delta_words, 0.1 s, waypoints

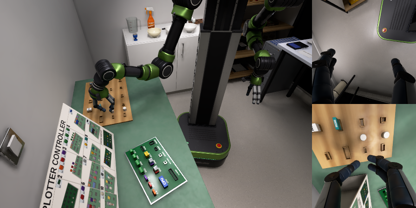R -288 652 662, 11 99 2, 98 -11 19, 17, tips 0 -18 146, 12 16 147, -12 16 147. L 568 762 833, -5 93 -36, 13 37 92, 126, tips 0 75 145, 12 -74 147, -12 -74 147. Base. Camera 1594, -3 69 72, 100 4 0

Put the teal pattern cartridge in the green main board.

R left 38 away 45 tipaway 1 cw 1 close 1t500500500i500501500m500500500 L right 1 B500500500
